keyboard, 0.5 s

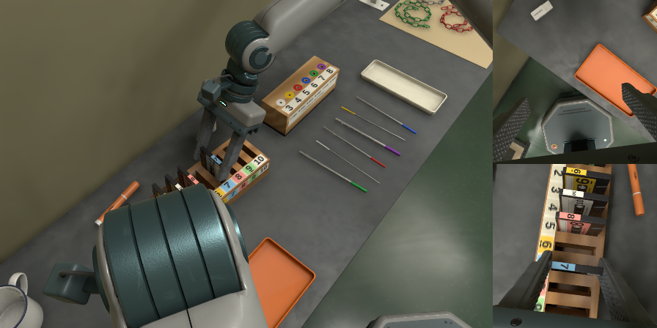R -63 664 466, -30 91 -30, -70 1 72, 63. L -38 472 84, 0 100 0, -7 0 100, 128. Camera 754, 1 82 57, 100 -1 0

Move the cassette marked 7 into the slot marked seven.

R> f5 x11
